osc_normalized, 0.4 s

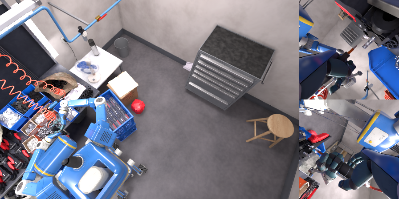R 515 -22 203, 20 96 -22, -98 20 0, 55, tips 15 12 124, 21 82 125, 4 82 126. L 550 -62 148, 59 -80 4, 81 59 -2, 0, tips 36 -64 102, 20 -36 70, 6 -34 70. Base. Camera -360 -236 1559, 25 -33 -91, -81 -59 -1

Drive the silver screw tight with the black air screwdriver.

[-0.001, 0.003, -0.006, 0.000, 0.000, 0.000, -0.16, 0.000, 0.000, 0.000, 0.000, 0.000, 0.000, 0.000, 0.000, 0.000, 0.004, 0.001, 0.007, 0.000, 0.000, 0.000, 1.00, 0.000, 0.000, 0.000, 0.000, 0.000, 0.000, -0.009, 0.000, 0.000, 0.000, 0.000, 0.000]
